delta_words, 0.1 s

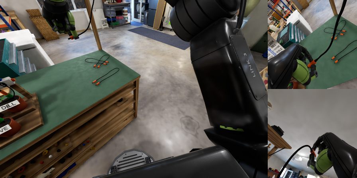R -133 -243 543, -20 0 98, -1 -100 0, 2, tips 17 34 106, 18 57 108, 7 45 62, -10 43 56, -22 42 51. L -251 141 407, 0 100 -1, 71 -1 -70, 2, tips 19 -34 107, 19 -57 107, 6 -45 62, -10 -43 56, -22 -42 51. Base. Camera 491, 0 74 67, 100 0 0

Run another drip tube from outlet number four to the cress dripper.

R right 1 tipaway 0 close 2t501507497i501492496m500500500r500500500l500500500 L right 1 up 1 tipaway 0 close 1t500492496i501507497r500500500l501500500 B500500500
